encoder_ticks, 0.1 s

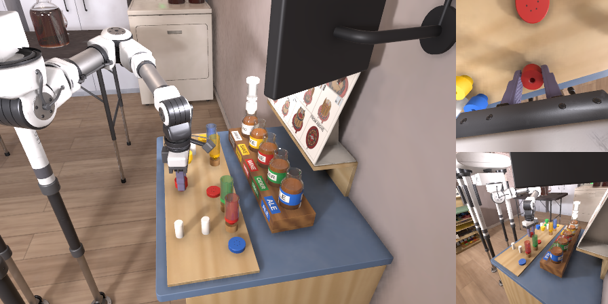R joints -75 97 101 136 94 78 118, 567 49 35, 0 1 -100, 1 -100 -1, 32. Torso joints 623. Base. Camera 674 -652 606, 3 83 -56, 100 -3 1
1195,3152,3200,3599,3113,2931,3395,32,623,0,0,2048

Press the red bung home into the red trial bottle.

1195,3152,3200,3599,3113,2931,3395,30,623,0,0,2048
